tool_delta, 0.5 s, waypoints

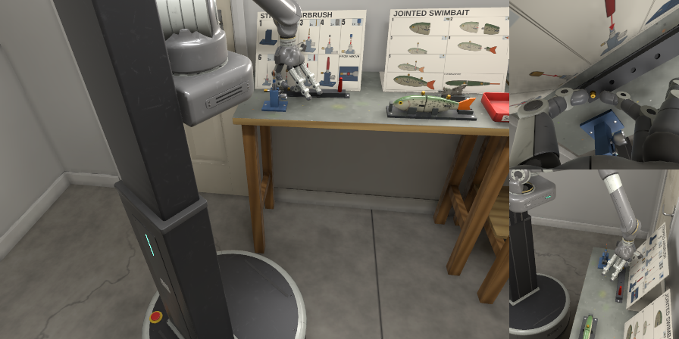R 95 626 1302, 2 100 -3, 68 -4 -73, 18, tips 0 -22 158, 30 124 157, 0 19 160, -30 125 157. Base. Camera 1471, -4 62 79, 100 7 0

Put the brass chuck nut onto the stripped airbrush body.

R500500500500500500484t500505500i500500500m500490500r500500500 B500500500
